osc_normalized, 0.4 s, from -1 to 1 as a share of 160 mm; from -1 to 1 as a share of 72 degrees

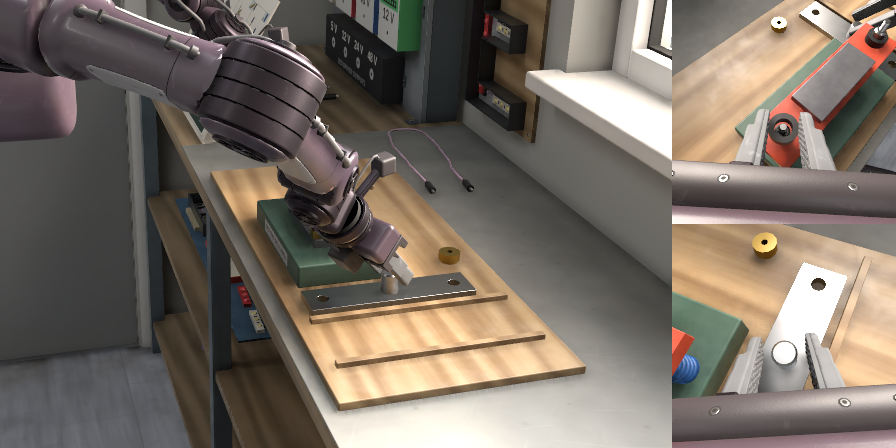R 531 -120 54, 60 32 -73, 47 -88 0, 38. L 479 148 141, 48 -57 -67, -77 -64 0, 26. Base. Camera 60 -1318 698, 28 87 -41, 95 -30 3

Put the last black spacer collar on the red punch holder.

[-0.001, -0.002, -0.082, 0.000, 0.000, 0.000, 0.31, 0.002, 0.002, -0.083, 0.000, 0.000, 0.000, 1.00, 0.000, 0.000, 0.000]
